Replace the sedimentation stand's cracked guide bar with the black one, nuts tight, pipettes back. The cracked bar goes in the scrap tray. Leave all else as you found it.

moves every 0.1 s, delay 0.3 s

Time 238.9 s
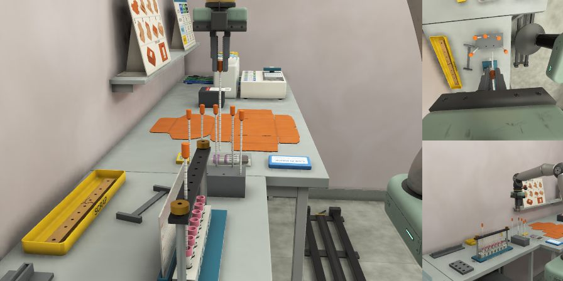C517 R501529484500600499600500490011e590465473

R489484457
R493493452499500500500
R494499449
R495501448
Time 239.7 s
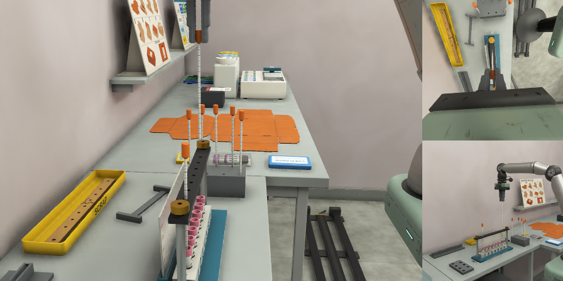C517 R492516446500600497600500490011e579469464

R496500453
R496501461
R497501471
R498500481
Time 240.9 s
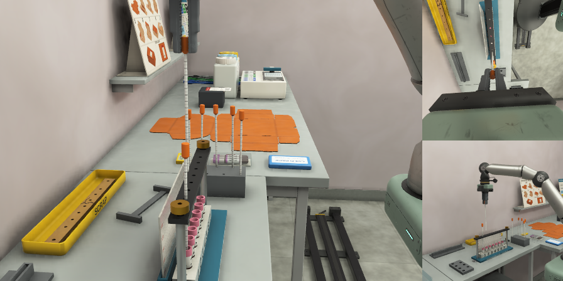C517 R489516411500600497600500490011e568476451

R500513501
R500515500
R500519500
R500527500
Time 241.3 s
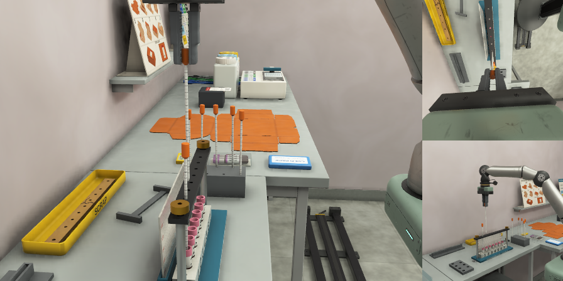C517 R489521411500600497600500490011e569475452

R500536500
R500541500
R500541500
R500538500
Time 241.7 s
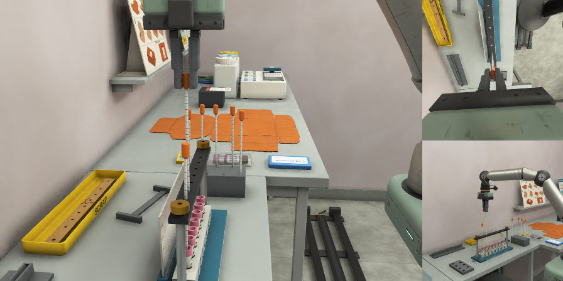C517 R489533411500600497600500490011e570475453

R500532500
R500523500
R500513501
R500506500
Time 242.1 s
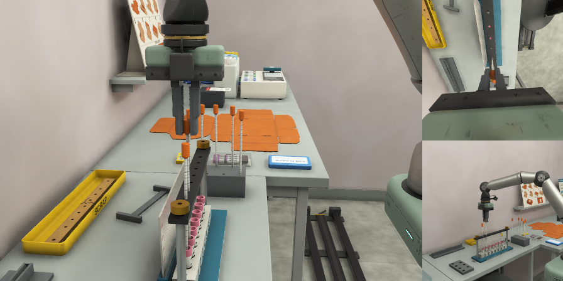C517 R489550411500600497600500491011e568476453

R500502500
hold
hold
hold
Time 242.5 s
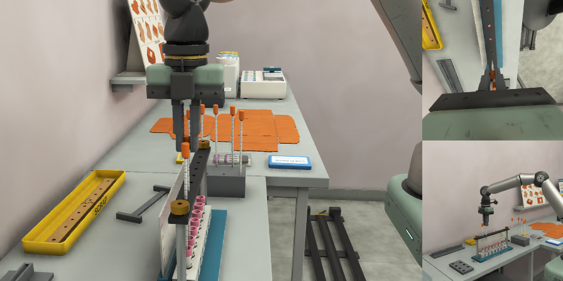C517 R489553411500600497600500490011e567476453

R500500500500500500515
hold
hold
hold
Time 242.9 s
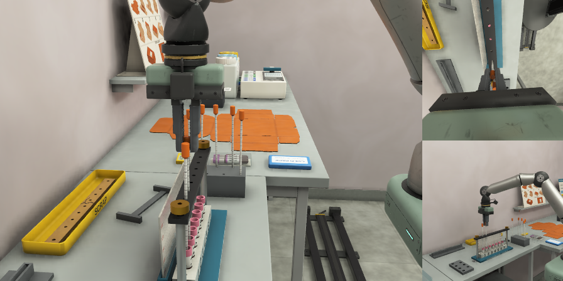C517 R489553411500600497600500490022e567476453

R501500504
R501500511
R501499523
R500498536
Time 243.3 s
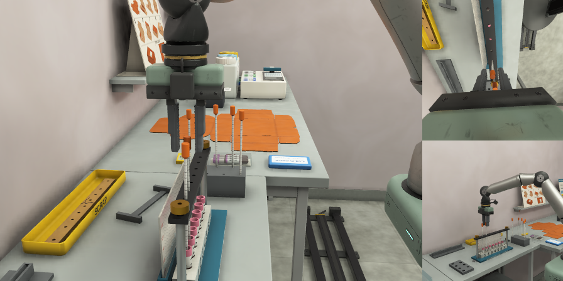C517 R489554413500600497600500490026e568476454

R500498546
R499500551501500500500
R498500553
R497500552
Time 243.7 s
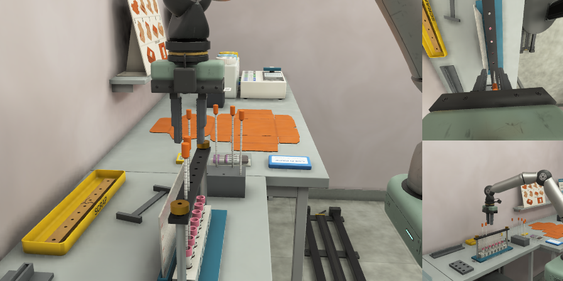C517 R489553427500600497600500490026e571473460

R497500552
R497500553501500500500
R497500553
R497500552501500500500
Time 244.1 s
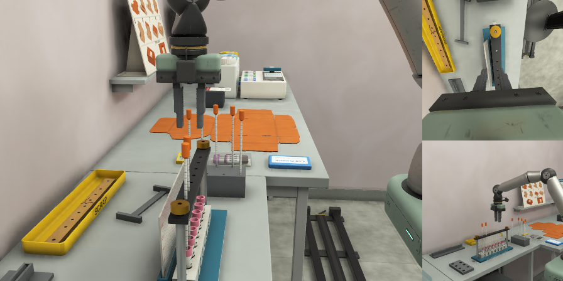C517 R488553450500600498600500491026e574471467

R497500552
R497500553501500500500
R497500549
R497500543
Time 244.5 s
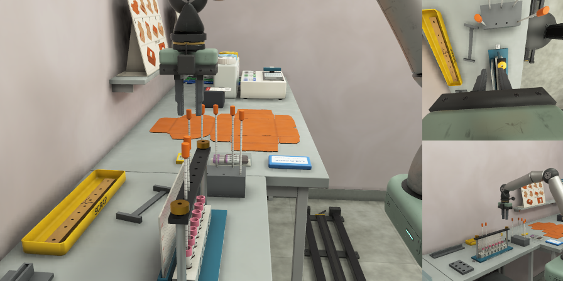C517 R487553473500600499600500491026e574472474

R498501533
R499500522501500500500
R500500511
hold
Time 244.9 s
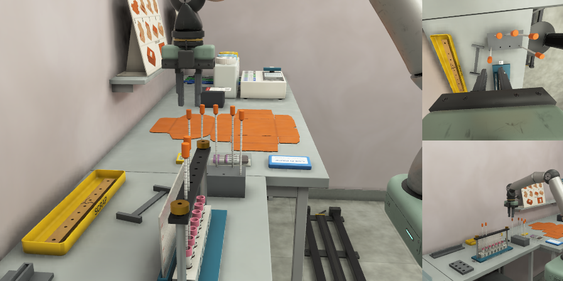C517 R485553492500600499600500491026e573474481

R499500500
hold
R500500500
R500502500
R500506499
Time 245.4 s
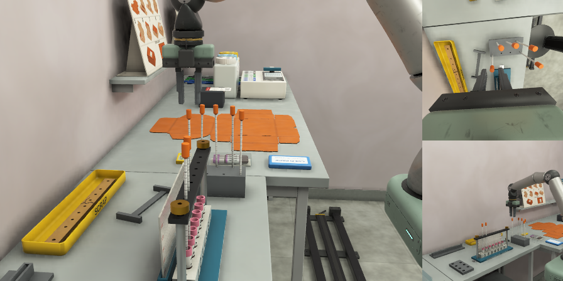C517 R485553495500600500600500491026e573474482

R500512499
R500518499
R500518499
R500514498
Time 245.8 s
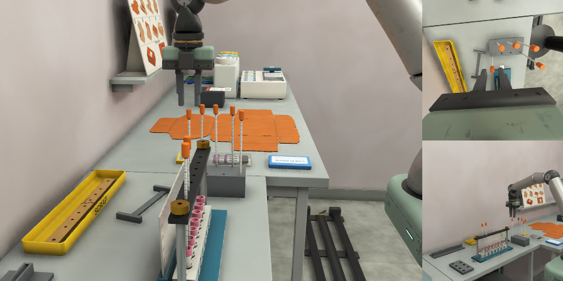C517 R485556495500600500600500491026e572474482

R500508499
hold
R500500500
R500500499500500500484
